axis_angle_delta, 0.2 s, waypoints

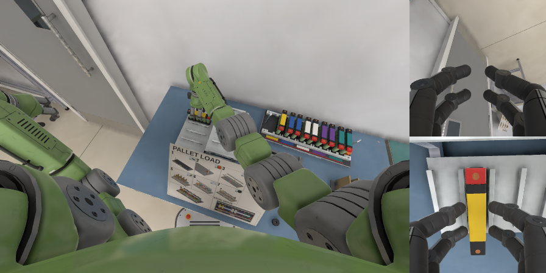R 616 31 106, 0 0 -100, -95 31 0, 28, tips 18 -22 146, 18 22 146, -18 22 146, -18 -22 146. L 400 521 382, 38 32 -87, -65 76 0, 17, tips 18 16 146, 18 -17 147, -18 -17 146, -18 16 146. Base. Head 0 62. Camera 99 3 818, 47 0 -88, 0 -100 0

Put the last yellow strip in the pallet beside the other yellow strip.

right position: 0.0 0.0 -0.5; rotation: -0.45 0.31 0.84 0.5; gripper: 2.2; thumb: 0.0 0.3 0.0; index: 0.0 -0.4 0.0; middle: 0.0 -0.4 0.0; ring: 0.0 0.4 0.0
left position: 0.0 -0.1 0.0; rotation: 0.18 -0.05 -0.98 0.5; gripper: 1.6; thumb: 0.0 0.0 0.0; index: 0.0 0.0 0.0; middle: 0.0 0.0 0.0; ring: 0.0 0.0 0.0
base: 0.0 0.0 0.0
head: 0.1 -0.1
